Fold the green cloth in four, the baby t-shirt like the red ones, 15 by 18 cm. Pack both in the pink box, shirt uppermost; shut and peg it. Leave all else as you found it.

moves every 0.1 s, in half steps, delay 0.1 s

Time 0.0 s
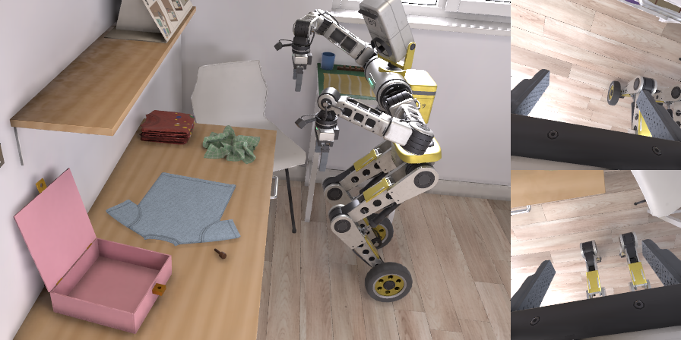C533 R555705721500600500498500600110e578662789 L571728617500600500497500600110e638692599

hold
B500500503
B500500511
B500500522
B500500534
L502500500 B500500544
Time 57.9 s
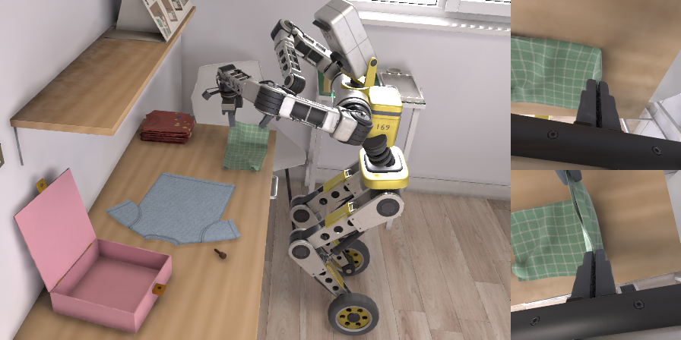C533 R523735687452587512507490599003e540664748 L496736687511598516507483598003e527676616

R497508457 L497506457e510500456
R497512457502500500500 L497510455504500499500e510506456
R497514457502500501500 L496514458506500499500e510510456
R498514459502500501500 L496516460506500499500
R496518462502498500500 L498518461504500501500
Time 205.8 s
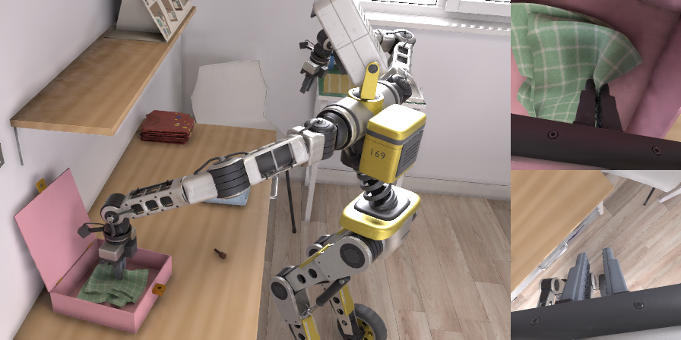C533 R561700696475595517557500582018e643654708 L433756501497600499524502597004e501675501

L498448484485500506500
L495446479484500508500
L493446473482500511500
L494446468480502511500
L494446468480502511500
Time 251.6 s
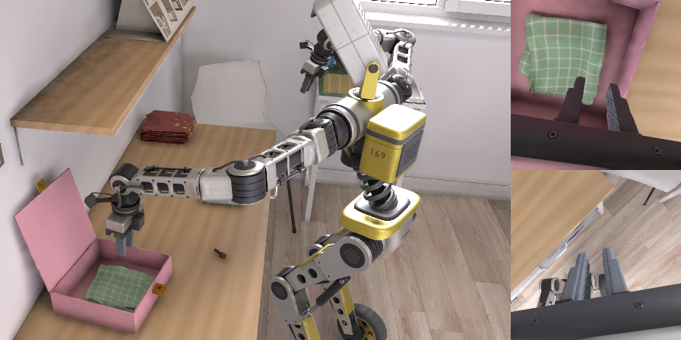C533 R561700696475595517557500582018e643654708 L437735503491600502525500597028e512670491

L529466476
L531466476502500501500
L533470475502500501500
L531474476500500502500
L524482480
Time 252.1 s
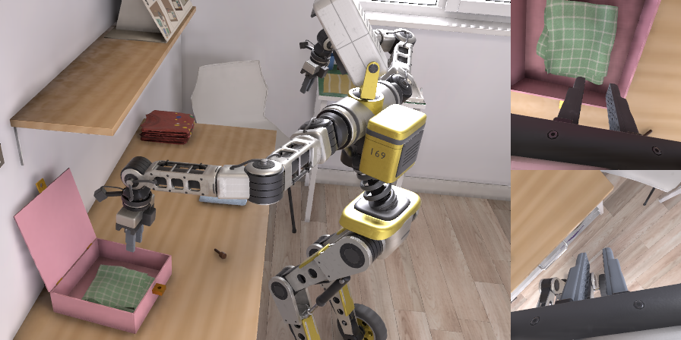C533 R561700696475595517557500582018e643654708 L446726497490599503525500597028e521666485

L517488485e520500491
hold
L503498497
hold
hold
L492506494500498500510
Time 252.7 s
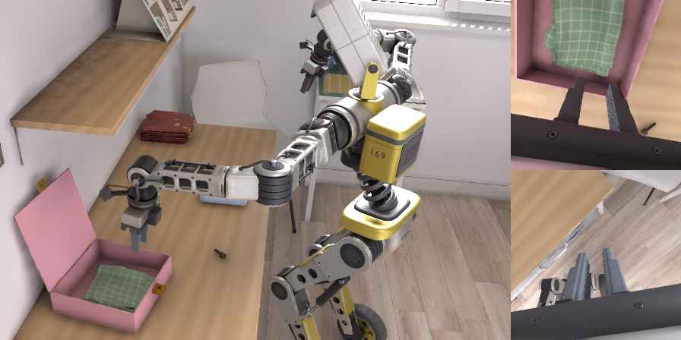C533 R561700696475595517557500582018e643654708 L449724494489599503525500597028e526665483

L486514487500498502500
L478524479500496502500
L470530472502494501500
L468536471503494503500
L469540469501494504500
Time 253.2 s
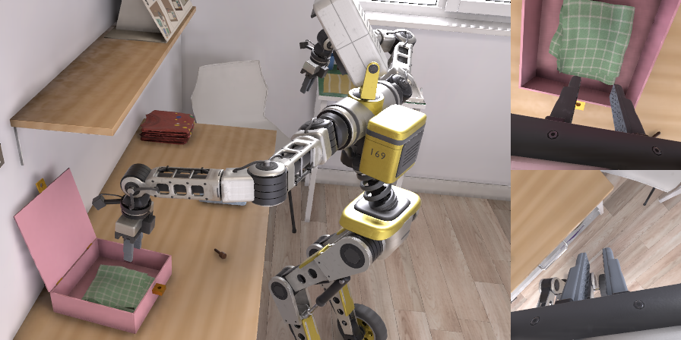C533 R561700696475595517557500582018e643654708 L444728490488599503522499598038e522666484

L470542471501494504500
L471544474500494502500
L476546477500496502500
L478548479
L481548482
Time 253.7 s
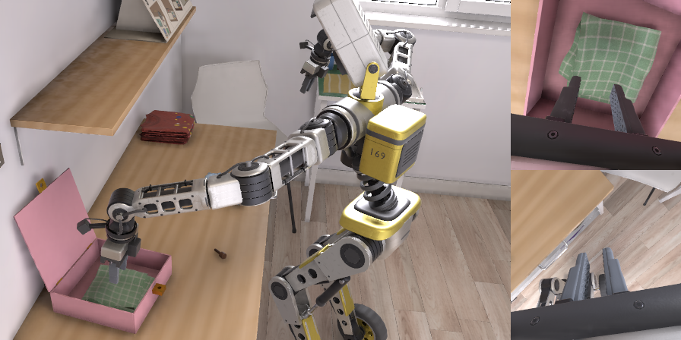C533 R561700696475595517557500582018e643654708 L436740483486599504517498599038e514670489

L482546486
L487534491
L492524494
L497512497
hold
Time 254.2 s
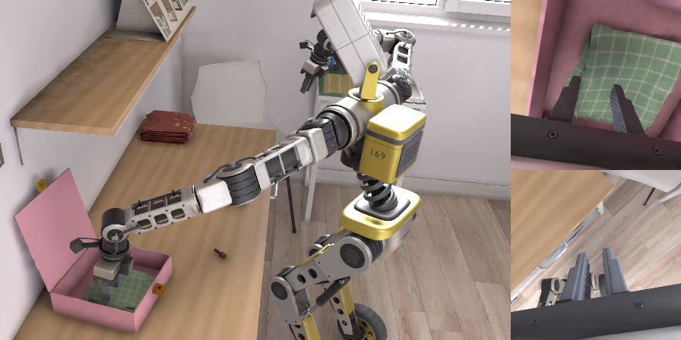C533 R561700696475595517557500582018e643654708 L432750479486599504517498599038e507675495

hold
L500504498
L500510498
L500516498
L500520498498500500500
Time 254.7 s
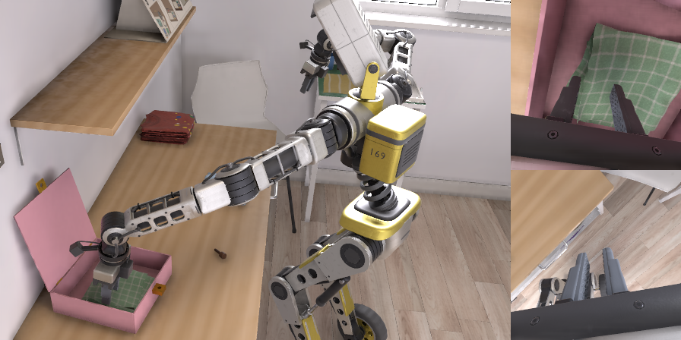C533 R561700696475595517557500582018e643654708 L432752479486599504517498599038e506676495

L501522498
L501522498
L500518498
L500512500
hold
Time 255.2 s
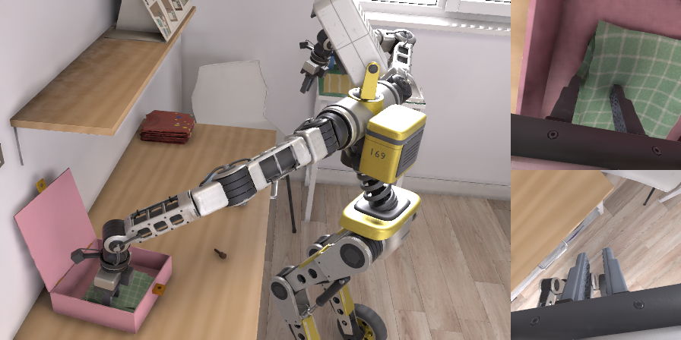C533 R561700696475595517557500582018e643654708 L432758478485599503517499599038e505678497

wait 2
L500502500
hold
L498504500
L498504500
L500504500
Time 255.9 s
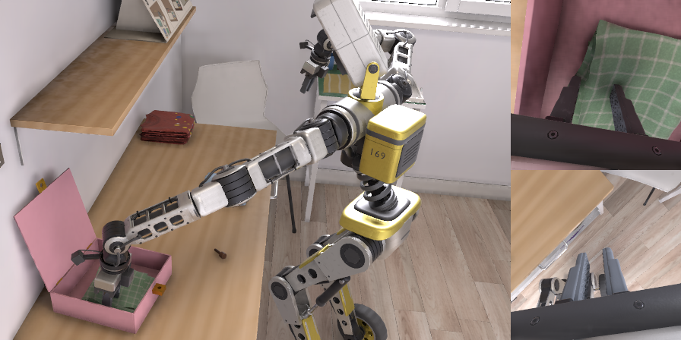C533 R561700696475595517557500582018e643654708 L432758478485599503516499599038e504678498

hold
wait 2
L500504500500500500497
hold
L500506500500500500497
hold
